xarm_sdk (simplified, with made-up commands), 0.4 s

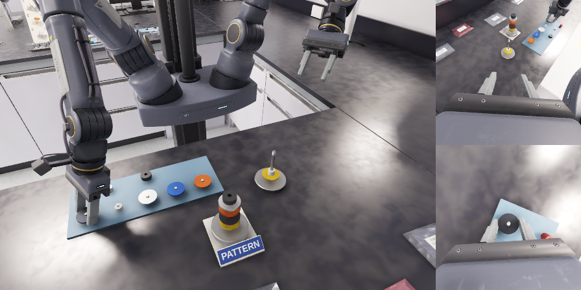R 490 -414 27, 16 -33 -93, -89 -45 0, 45. L 416 235 219, 43 -61 -67, -82 -57 0, 53. Base. Camera 961 -252 528, -73 27 -63, 37 93 -3
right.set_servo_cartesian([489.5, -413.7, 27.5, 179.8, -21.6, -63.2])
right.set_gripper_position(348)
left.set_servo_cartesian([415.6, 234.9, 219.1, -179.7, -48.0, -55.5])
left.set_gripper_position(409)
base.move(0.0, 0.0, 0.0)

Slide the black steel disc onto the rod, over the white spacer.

right.set_servo_cartesian([490.6, -404.0, 65.9, 179.9, -21.6, -63.3])
right.set_gripper_position(279)
left.set_servo_cartesian([415.6, 235.0, 219.0, -179.7, -48.0, -55.4])
base.move(-0.1, -0.1, 0.0)
